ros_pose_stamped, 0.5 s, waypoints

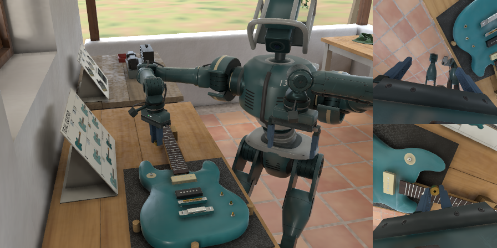R 370 -316 133, 0 0 -100, -21 -98 0, 21. L 378 176 245, 0 0 -100, 0 -100 0, 110. Base. Camera 1293 435 745, -75 -51 -42, -55 83 -2
right_pose: {position: {x: 0.3700, y: -0.3156, z: 0.1331}, orientation: {x: -0.994, y: 0.108, z: 0.001, w: 0.001}}
right_gripper: {position: 0.0215}
left_pose: {position: {x: 0.3776, y: 0.1760, z: 0.2453}, orientation: {x: -1.000, y: -0.001, z: 0.000, w: 0.000}}
left_gripper: {position: 0.1100}
base: {forward: 0.0000, left: 0.0000, turn_left: 0.000}

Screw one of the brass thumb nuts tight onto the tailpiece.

right_pose: {position: {x: 0.4576, y: -0.1409, z: 0.1359}, orientation: {x: -0.996, y: -0.091, z: 0.002, w: 0.003}}
right_gripper: {position: 0.0004}
left_pose: {position: {x: 0.3777, y: 0.1761, z: 0.2452}, orientation: {x: -1.000, y: -0.001, z: 0.000, w: 0.000}}
